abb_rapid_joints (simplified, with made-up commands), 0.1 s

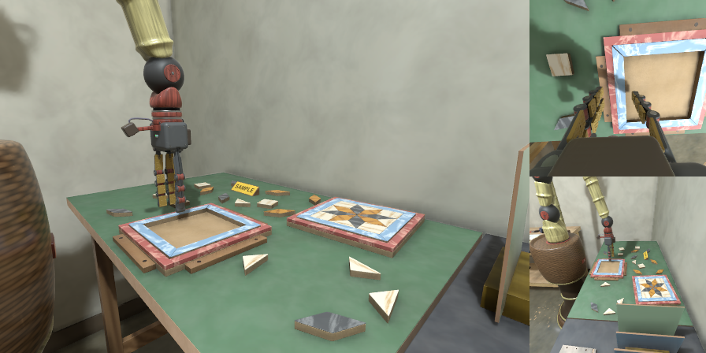R joints -4 9 45 109 0 17 2, 433 30 875, 0 0 -100, 4 -100 0, 58. Torso joints 288. Camera 205 -588 1059, 62 76 -20, 77 -63 0
MoveAbsJ [-4.3,9.2,44.8,109.3,0.1,16.6,1.6], v10, fine, tool0;
g_MoveTo 57.8;
Set_torso [287.9];

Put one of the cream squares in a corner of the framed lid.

MoveAbsJ [-8.4,8.4,43.1,108.8,0.0,19.5,14.9], v200, fine, tool0;
